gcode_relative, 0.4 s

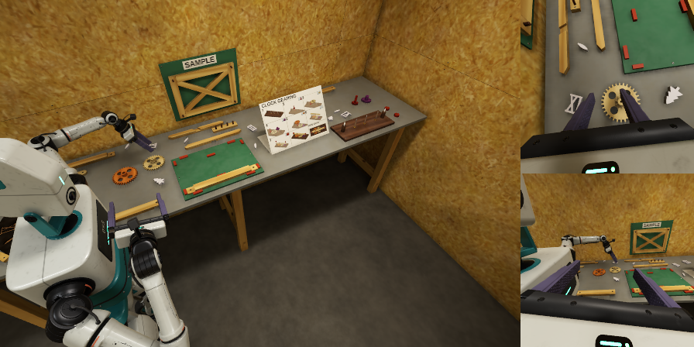R 270 14 387, -4 99 -16, 98 0 -21, 128. L 321 668 102, 46 1 -89, 1 -100 0, 60. Base. Camera 435 -634 1063, 27 63 -73, 91 -42 -3

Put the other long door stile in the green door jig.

T2 G91 G1 X-68.3 Y68.0 Z0.1
